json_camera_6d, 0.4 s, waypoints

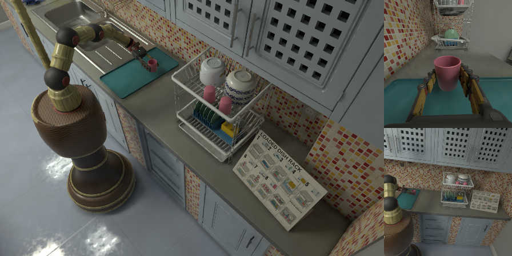R -280 -442 2048, 68 68 -27, -72 54 -45, 58. Base. Camera 1424, 0 -61 -79
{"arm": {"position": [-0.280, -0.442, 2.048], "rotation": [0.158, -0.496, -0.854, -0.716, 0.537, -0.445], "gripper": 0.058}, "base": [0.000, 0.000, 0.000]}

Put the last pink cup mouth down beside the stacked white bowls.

{"arm": {"position": [-0.242, -0.423, 1.948], "rotation": [0.178, -0.826, -0.534, -0.594, 0.343, -0.728], "gripper": 0.050}, "base": [0.000, 0.000, 0.000]}
